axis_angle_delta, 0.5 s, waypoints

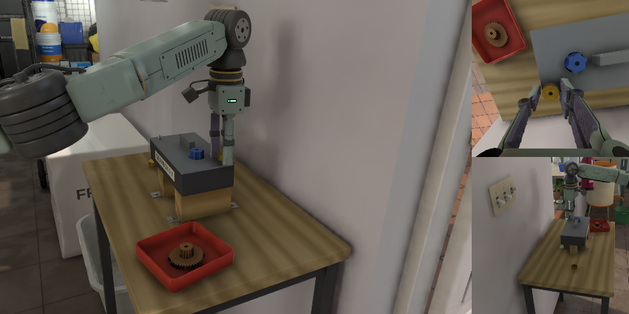R 753 -269 920, 0 0 -100, 41 91 0, 35. Camera 263 -825 1214, 63 67 -38, 74 -67 3

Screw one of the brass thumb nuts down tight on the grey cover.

position: 0.0 0.0 0.0; rotation: 0.00 0.00 -1.00 33.4; gripper: 2.2
